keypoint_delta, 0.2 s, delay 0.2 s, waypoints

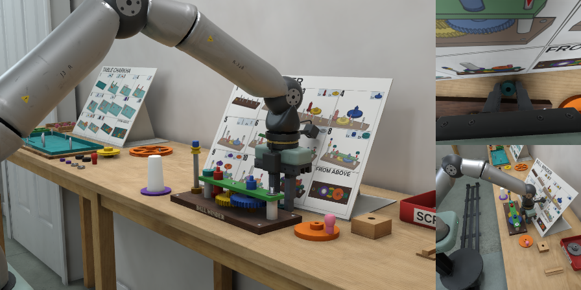R 127 315 1071, 0 100 0, 71 0 -71, 25. Base. Camera 328, 0 17 98, 100 1 0

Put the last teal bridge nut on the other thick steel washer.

R500499500518501483483501517 B500501500
